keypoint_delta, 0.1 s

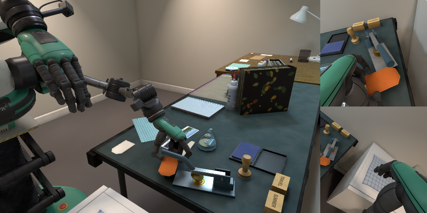R -195 151 414, 0 100 0, 80 0 -60, 96, tips 15 -12 123, 21 106 124, 4 106 125, -13 107 122, -28 104 102. L 16 410 520, -12 94 -32, -96 -2 29, 27, tips 17 -19 107, 16 -76 108, 6 -45 63, -10 -43 55, -22 -42 51. Camera 429, -1 40 92, 100 3 0

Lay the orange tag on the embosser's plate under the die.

R500500500 L528505480516500494487499503t500490497i501510497m500500500r500500500l500500500
